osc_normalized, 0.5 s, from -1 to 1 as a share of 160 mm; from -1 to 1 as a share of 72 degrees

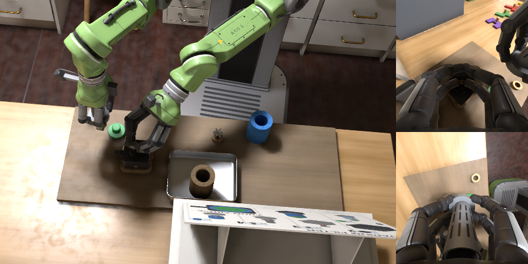R 603 -336 928, 0 0 -100, -100 7 0, 28, tips 19 -21 145, 18 23 145, -18 21 145, -18 -22 145. L 653 -241 900, 64 -48 -60, -60 -80 0, 0, tips 19 6 142, 18 -3 140, -18 -13 145, -18 13 145. Camera 1272 -71 2021, -52 -2 -85, -16 99 7

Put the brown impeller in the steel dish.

[0.000, 0.000, 0.000, 0.000, 0.000, 0.000, 0.79, 0.000, 0.000, 0.000, 0.000, 0.000, 0.000, 0.006, -0.005, 0.000, 0.000, 0.000, 0.000, 0.000, 0.031, 0.226, 0.000, 0.000, 0.000, 1.00, 0.000, 0.000, 0.000, 0.000, 0.000, 0.000, 0.000, 0.000, 0.000, 0.000, 0.000, 0.000]
